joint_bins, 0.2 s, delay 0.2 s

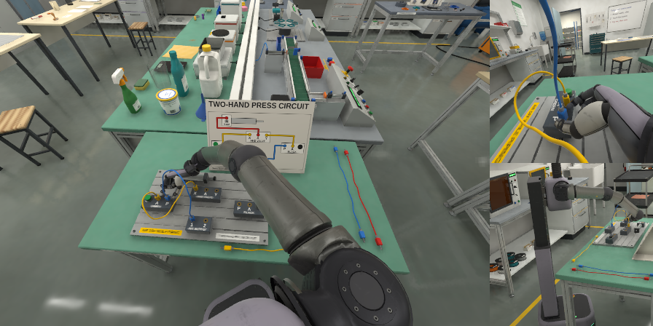R joints 87 1 20 43 51 -62 -58, 534 77 63, -59 58 -56, 71 71 0, 16, tips 16 20 104, 13 59 106, 5 38 55, -9 35 49. Torso joints 823. Base. Camera 119 -34 669, 55 -27 -79, -44 -90 0

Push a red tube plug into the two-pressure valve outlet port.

148 135 128 153 130 143 126 90 127 128 128 128 128 128 128 127 129 128 128 130 128 128 128 128
